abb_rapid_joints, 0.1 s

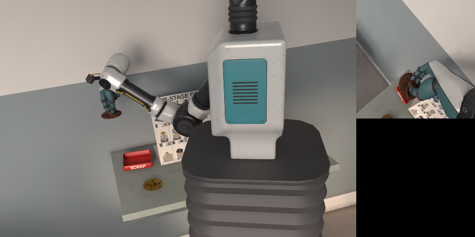R joints 28 14 100 -12 -100 37, 515 -379 324, 0 0 -100, 70 -72 0, 14, tips 15 32 124, 24 61 126, 6 59 125, -10 43 55, -22 42 50. Torso joints 446. Base. Camera -31 861 880, 20 -88 -43, -98 -18 -9
MoveAbsJ [27.6,14.0,99.9,-11.7,-99.6,37.4], vmax, fine, tool0;
g_MoveTo 13.7;
Set_thumb [15.5,31.6,124.3];
Set_index [24.3,61.3,125.6];
Set_middle [5.8,59.4,124.7];
Set_ring [-10.1,43.3,55.4];
Set_little [-21.9,41.7,50.4];
Set_torso [446.4];
Set_base [0.0,0.0,0.0];

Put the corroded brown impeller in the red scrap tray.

MoveAbsJ [27.5,14.1,99.9,-11.6,-99.4,37.5], vmax, fine, tool0;
g_MoveTo 0.0;
Set_thumb [18.1,52.5,117.2];
Set_index [21.5,47.3,120.6];
Set_middle [5.7,52.4,121.7];
Set_ring [-10.2,43.6,55.2];
Set_little [-21.4,41.2,50.8];
